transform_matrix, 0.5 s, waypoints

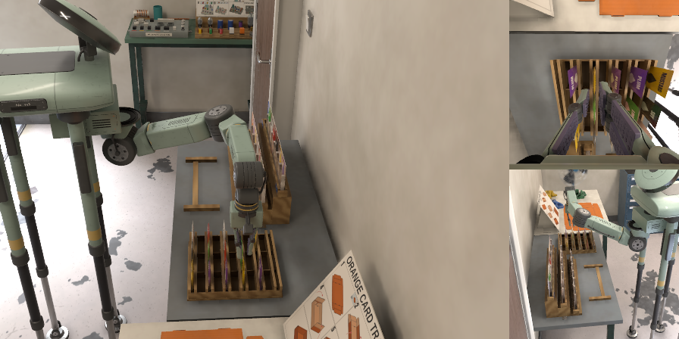R 520 -502 138, 0 1 -100, -98 17 1, 16. Base. Camera 222 -1566 1108, 24 81 -54, 97 -26 4
matrix: -0.174 -0.985 -0.004 0.520 -0.985 0.174 0.008 -0.502 -0.007 0.006 -1.000 0.138; gripper: 0.016
base: 0.000 0.000 0.000

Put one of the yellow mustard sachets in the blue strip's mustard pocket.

matrix: -0.174 -0.985 -0.002 0.519 -0.985 0.174 -0.001 -0.509 0.001 0.001 -1.000 0.115
